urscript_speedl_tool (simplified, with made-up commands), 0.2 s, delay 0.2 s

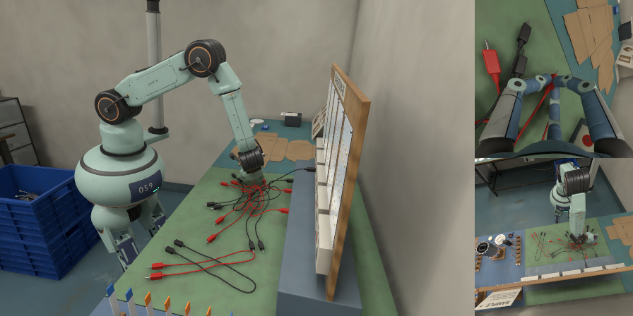R 60 523 1021, 7 62 78, 89 -39 23, 7, tips 0 -13 146, 6 4 143, -12 9 146. Base. Camera 556, 0 40 92, 100 1 0

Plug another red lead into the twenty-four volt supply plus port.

speedl(in_tool([0.001, 0.018, -0.010, -0.48, -0.17, 0.40]), a=5)
rq_move(255)
set_thumb([0.000, 0.026, -0.014])
set_index([-0.028, -0.015, -0.020])
set_middle([0.033, -0.019, -0.023])
set_base([0.000, 0.000, 0.00])
